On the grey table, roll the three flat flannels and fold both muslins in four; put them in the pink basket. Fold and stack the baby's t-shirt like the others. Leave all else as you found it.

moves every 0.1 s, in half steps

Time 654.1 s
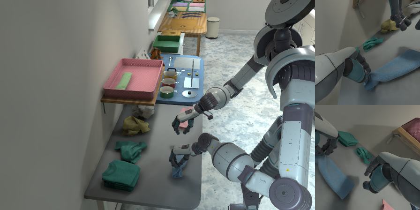C534 R535759565484599503401484497020t521538653i530578655m505579654e629739661 L527772514484599502595516473000t522448653i530429654m505435654e618702407

R494522464501500508500 L499524490501500508500
R494522464501500508500 L499522490501500508500
R494524464501500508500 L499524490501498508500
R492524464501500508500 L497524490503498508500
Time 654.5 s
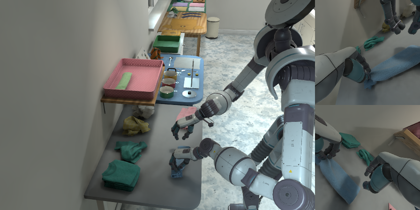C534 R533763558479598503402479497020t521538653i530578655m505579654e630742654 L526776512478598503594521474000t522448653i530429654m505435654e622704407

R492520466501500508500e496508476 L497522492e512504501
R494512478 L498514494500500504500e506500500
R497504492 Le502500500
hold
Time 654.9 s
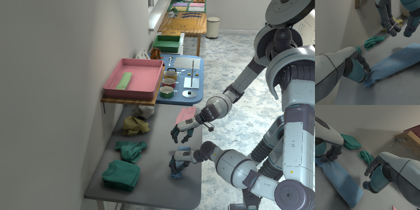C534 R532765554476597504403476497020t521538653i530578655m505579654e629743651 L526779511476597503594524474000t522448653i530428654m505435654e623704407

hold
hold
R512506493500506498500t500498500i500502500m500502500
R525514486500512498500
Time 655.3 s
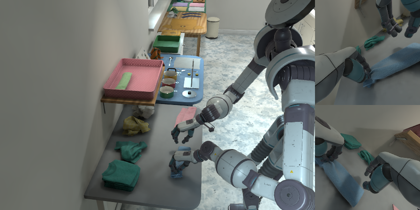C534 R533766554477597504403477499022t521537653i530579655m505580654e630743650 L526779511476597503594524474000t522448653i530428654m505435654e623704407

R533518480500514498500
R533516480500514498500
R533516480500514498500
R533516480500514498500
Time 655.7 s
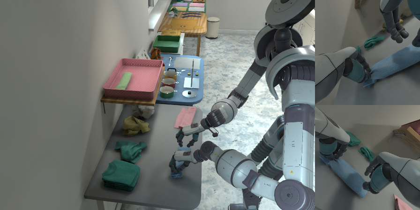C534 R540769550478597505403478509024t521536653i530580655m505580654e635747643 L526779511476597503594524474000t522448653i530428654m505435654e623704407

R531516482500516498500e520514467
R529516482500514498500
R519518489500510498500
R508522495
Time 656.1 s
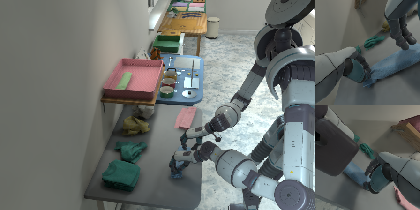C534 R545773547480598507404479517024t521536653i530580655m505580654e639750637 L526779511476597503594524474000t522448653i530428654m505435654e623704407

R500522500
R500522500
R500514500
hold
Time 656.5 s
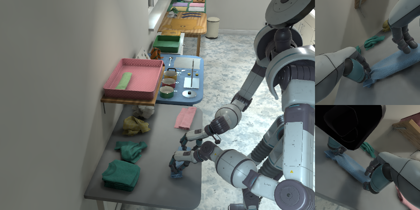C534 R545776547480598507404479517024t521536653i530580655m505580654e641750637 L526779511476597503594524474000t522448653i530428654m505435654e623704407

hold
R500506500502494500500
R500512500502488500500
R500518500502486500500
R498518500502486500500
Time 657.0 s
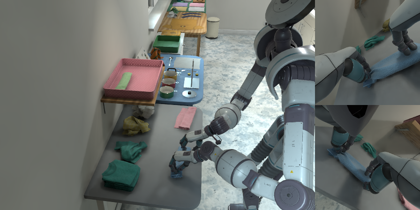C534 R545778547480598507403479511024t521536653i530580655m505580654e640749639 L526779511476597503594524474000t522448653i530428654m505435654e623704407

R500518500502484498500e488492527
R500514500502486498500e488490525
R500510500502490500500
hold
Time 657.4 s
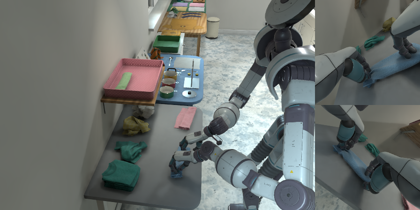C534 R545781547480598507402479502023t521536653i530580655m505580654e639748644 L526778511476597503594524474000t522448653i530428654m505435654e623704407

Rm501500500
Ri499500500
Rt500501500i500498500m500499500
Rt500504500i500495500m500496500
Ri500495500
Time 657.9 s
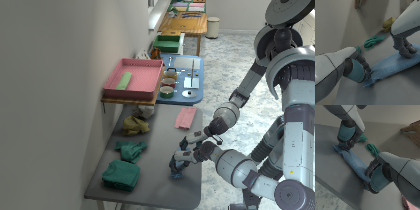C534 R545781547479598507402479501021t521537653i530579655m506579654e639748644 L526779511476597503594524474000t522448653i530428654m505435654e623704407

Ri500494500m500496501
Rt500503500i500494499m500496500
Ri500493500m500495500
Rt500503501i500493500m500494500
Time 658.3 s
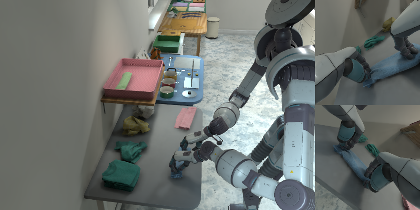C534 R545781547479598507402479501012t521541653i530574655m506574655e639748644 L526779511476597503594524474000t522448653i530428654m505435654e623704407

Rt500503501i500493500m500495500
Rt500504500i500491499m500494500
Rt500506500i500496499m500494500
Rt500506499m500494499
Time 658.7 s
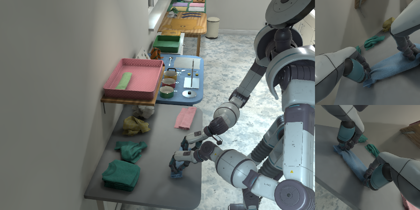C534 R545781547479598507402479501003t522545654i530568656m506569656e638748644 L526779511476597503594524474000t522448653i530428654m505435654e623704407

Rt500506500m500493499
Rt500507499m500498499
Rt500504499i500495499m500497499
Rt500508498i500491498m500495498
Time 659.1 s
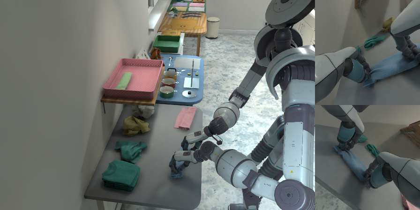C534 R545781547479598507402479501001t522547654i530569656m506568656e638748644 L526779511476597503594524474000t522448653i530428654m505435654e623704407

Rt500511496i499489496m500493497
hold
Rt500512496
Ri500490497m501494498
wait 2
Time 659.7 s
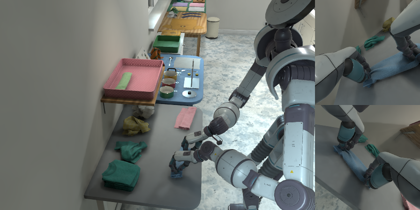C534 R545781547479598507402479501000t522547654i530568656m505566655e638748644 L526779511476597503594524474000t522448653i530428654m505435654e623704407

hold
R500500502498500496500 L500498500
R498494502498498494500 L502496500500502498500
R496490502498496494500 L502494500500504496500
R494488502496496494500 L502492500498504496500
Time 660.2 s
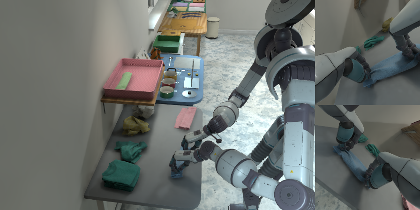C534 R545779547482598505402482500000t522547654i530567656m506565655e638747645 L526778511477597503594523473000t522448653i530428654m505435654e623703406

R494486502 L502492498
R494484502496498496500 L502492500500502496500
R492482503498498494500 L504488498500502494500
R488476503500498494500 L504480498499502492500
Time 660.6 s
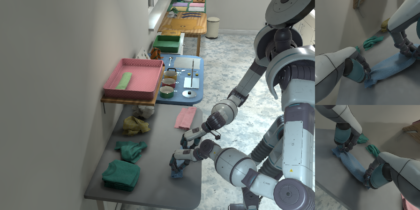C534 R544776547485599502401485498000t522547654i530567656m506565655e636747646 L527776511480598503594520471000t522448653i530428654m505435654e621701405

R486474503500498494500 L506478498497502492500
R486476503 L504476500497502492500
R486476503500498496500e474494502 L506476500499502490500
R486474503500498494500e472494500 L506478498499500490500
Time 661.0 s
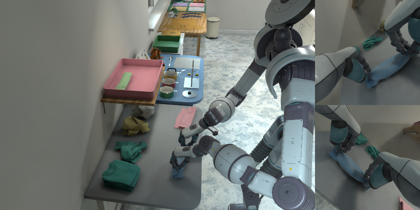C534 R541771548488599502401488497000t522547654i530567656m506564655e632746645 L528771511486599502594514470000t522448653i530429654m505435654e618697403

R486472503500500494500e474494498 L506478498499500490500
R488476501498500494500 L504478498499502492500
R492484501 L504486498
hold
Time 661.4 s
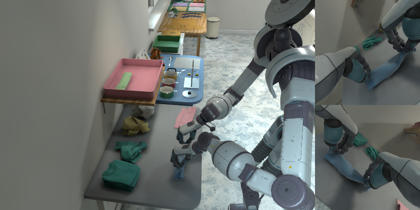C534 R539766548491600501400491497000t522547654i530567656m506564655e627745645 L529767510491600501595509469000t522448653i530429654m505436654e616693402

hold
hold
hold
hold
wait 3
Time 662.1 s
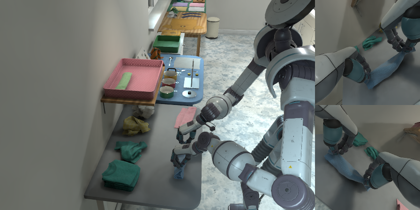C534 R539766548491600501400491497000t522547654i530567656m506564655e627745645 L530767510491600501595509469000t522448653i530429654m505436654e616693402

R498478500500502498500 L500478500498500496500
R498456498500502496500 L502454500498502494500
R496440498500502496500 L502440498500504496500
R498444498500504494500 L504444498500504496500
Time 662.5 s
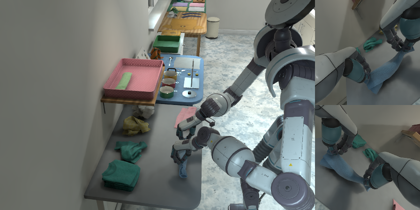C534 R538758548493600501400493498000t522547654i530567656m506564655e625744643 L530758510493600501594507467000t522448653i530429654m505436654e614690400

R498444498500504494500e465494480 L504444498500504494500e483462487
R498442496e463492481 L502442496500502494500e481460487
R498446496502500496500e465490480 L502444494500500494500
R496446494500498496500e464490478 L502446494500498496500
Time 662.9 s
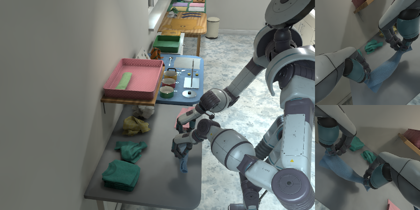C534 R538746547496600501400496499000t522546654i530567656m506564655e618743639 L531747509497600500594503466000t522448653i530429654m505436654e611682398

R497446492500498496500e464490478 L502446494500498496500
R497446492500498496500e464490478 L503448492500496496500
R497446490500496496500e462488477 L501446492500496496500
R497450492500496496500e464488478 L501450492
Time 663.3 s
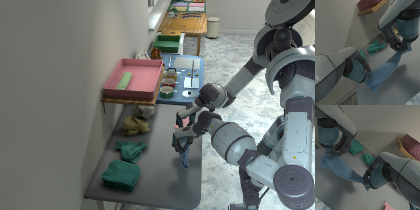C534 R537735546499600500400499497000t522546654i530567656m506564655e611741635 L531736508499600500595501469000t522448653i530429654m505436654e610676396

R500470496 L502468496
R500486498
L500500500
hold
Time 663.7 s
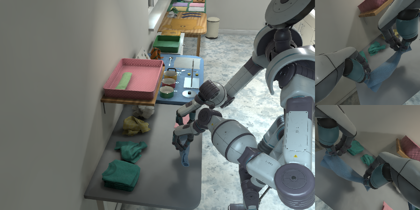C534 R537733545500600500400500497000t522546654i530567656m506564655e608740633 L532733507499600500595501469000t522448653i530429654m505436654e610674395

hold
hold
hold
hold
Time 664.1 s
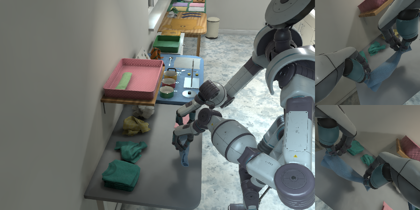C534 R537733545500600500400500497000t522546654i530567656m506564655e608740633 L532733507499600500595501469000t522448653i530429654m505436654e610674395

hold
hold
hold
hold
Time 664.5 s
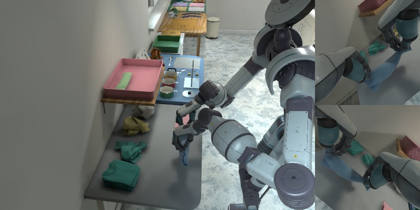C534 R537733545500600500400500497000t522546654i530567656m506564655e608740633 L532733507499600500595501469000t522448653i530429654m505436654e610674395

hold
hold
hold
hold
